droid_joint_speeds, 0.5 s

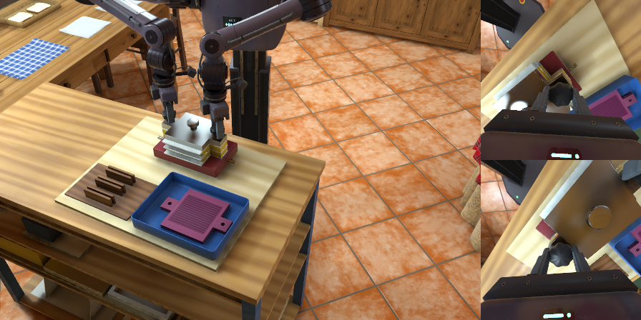R joints 118 53 -122 125 -73 8 -137, 389 -217 153, 0 0 -100, 89 45 0, 42. L joints 111 1 -115 89 -65 21 115, 454 -49 153, 0 0 -100, 90 44 0, 42. Torso joints 784. Base. Camera 1584 166 1052, -74 -10 -67, -11 99 -2

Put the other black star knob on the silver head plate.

[-0.07, 0.02, 0.09, -0.02, -0.06, 0.00, 2.05, 0.71, 0.28, -0.14, -0.33, 0.08, 0.44, 0.24, -1.82, 0.72, -0.002, 0.000, 0.000, 0.000]
